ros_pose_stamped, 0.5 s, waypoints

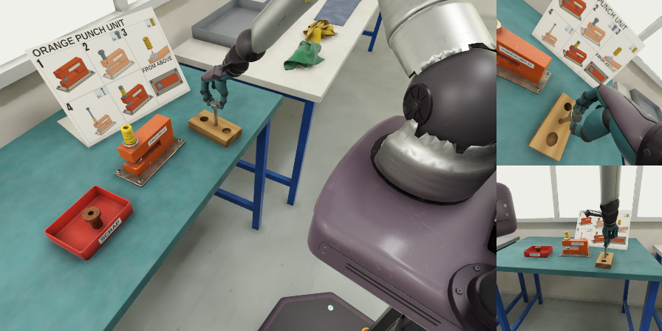R 632 -184 114, 0 0 -100, 100 5 0, 24, tips 15 26 124, 24 65 126, 7 65 125, -10 40 67, -21 39 60. Camera 68 396 683, 41 -55 -72, -79 -62 2
pose: {position: {x: 0.6318, y: -0.1839, z: 0.1144}, orientation: {x: -0.690, y: -0.724, z: -0.001, w: 0.001}}
gripper: {position: 0.0236}
thumb: {thumb_x: 0.0151, thumb_y: 0.0263, thumb_z: 0.1243}
index: {index_x: 0.0239, index_y: 0.0650, index_z: 0.1256}
middle: {middle_x: 0.0066, middle_y: 0.0647, middle_z: 0.1254}
ring: {ring_x: -0.0100, ring_y: 0.0399, ring_z: 0.0666}
little: {little_x: -0.0210, little_y: 0.0390, little_z: 0.0599}

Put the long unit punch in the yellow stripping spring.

pose: {position: {x: 0.6319, y: -0.1839, z: 0.1145}, orientation: {x: -0.690, y: -0.724, z: -0.002, w: 0.001}}
gripper: {position: 0.0049}
thumb: {thumb_x: 0.0160, thumb_y: 0.0384, thumb_z: 0.1215}
index: {index_x: 0.0230, index_y: 0.0581, index_z: 0.1242}
middle: {middle_x: 0.0056, middle_y: 0.0575, middle_z: 0.1231}
ring: {ring_x: -0.0100, ring_y: 0.0399, ring_z: 0.0641}
little: {little_x: -0.0210, little_y: 0.0390, little_z: 0.0579}
